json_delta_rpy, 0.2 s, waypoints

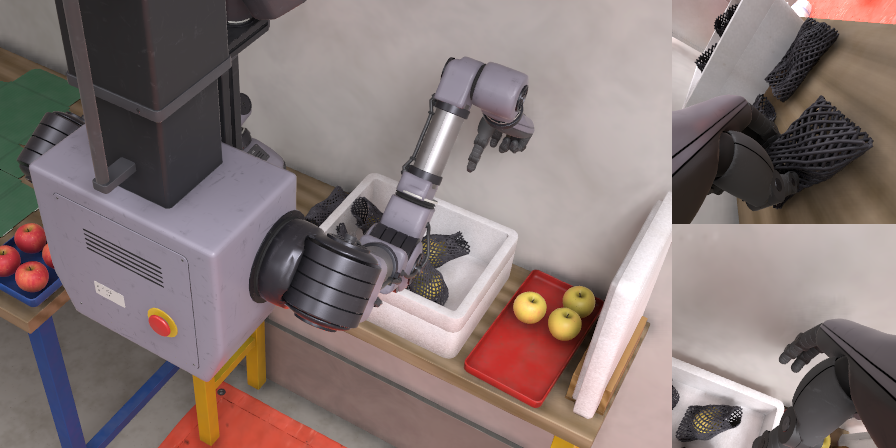R 616 -196 324, -10 17 -98, 99 -11 -12, 81, tips 14 -1 124, 25 94 126, 5 95 125, -11 40 66, -27 38 60. L 575 254 26, 26 -3 -96, 10 99 0, 5, tips 15 -37 123, 21 -57 124, 5 -57 124, -11 -41 65, -27 -38 58. Base. Camera -654 -622 1376, 63 36 -69, 52 -85 3

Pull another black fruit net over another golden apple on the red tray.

{"right": {"position": {"x": -0.2, "y": 0.2, "z": -0.2}, "grip": 0.85, "thumb": {"thumb_x": 0.1, "thumb_y": -0.2, "thumb_z": -0.2}, "index": {"index_x": -0.2, "index_y": -0.1, "index_z": 0.0}, "middle": {"middle_x": 0.0, "middle_y": -0.2, "middle_z": 0.0}, "ring": {"ring_x": -0.3, "ring_y": -0.1, "ring_z": -0.2}, "little": {"little_x": -0.1, "little_y": 0.2, "little_z": -0.5}}, "left": {"position": {"x": 0.0, "y": 0.0, "z": 8.0}, "grip": 0.00, "thumb": {"thumb_x": 0.4, "thumb_y": -6.2, "thumb_z": -1.5}, "index": {"index_x": 0.2, "index_y": 2.7, "index_z": -0.5}, "middle": {"middle_x": 0.0, "middle_y": 3.9, "middle_z": -1.3}, "ring": {"ring_x": 0.0, "ring_y": 0.0, "ring_z": -3.0}, "little": {"little_x": 0.0, "little_y": 0.0, "little_z": -1.8}}}
